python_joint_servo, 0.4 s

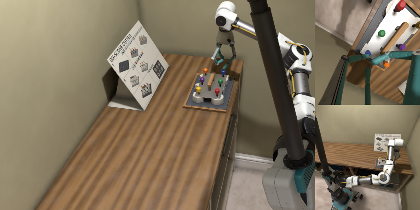R joints 152 68 -110 81 101 -112 -5, 598 -584 99, 1 -1 -100, 96 29 1, 8, tips 0 0 200, 14 8 146, -13 8 146. Torso joints 123. Base. Camera -42 910 1074, 47 -66 -59, -84 -53 -7
arm.servo_j([2.649, 1.190, -1.911, 1.407, 1.765, -1.953, -0.091])
arm.gripper.move(0.008)
arm.move_thumb(0.000, 0.000, 0.200)
arm.move_index(0.014, 0.008, 0.146)
arm.move_middle(-0.013, 0.008, 0.146)
torso.move(0.123)
base.move(0.000, 0.000, 0.000)

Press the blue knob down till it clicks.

arm.servo_j([2.616, 1.209, -1.913, 1.427, 1.757, -1.923, -0.089])
arm.move_middle(-0.013, 0.008, 0.145)
base.move(0.000, 0.000, -0.001)
